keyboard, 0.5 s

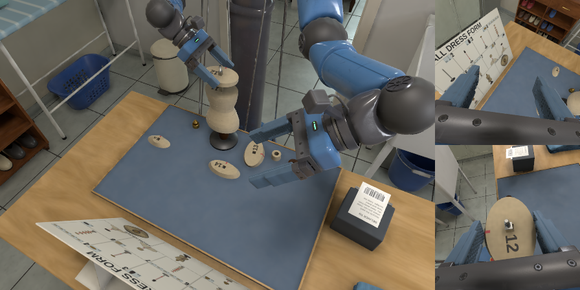R -15 530 678, 69 62 -38, -48 0 -88, 75. L 50 412 301, -83 55 6, 7 0 100, 82. Base. Camera 821, -4 78 63, 100 5 0

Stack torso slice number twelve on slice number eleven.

R> d1 f35 z14
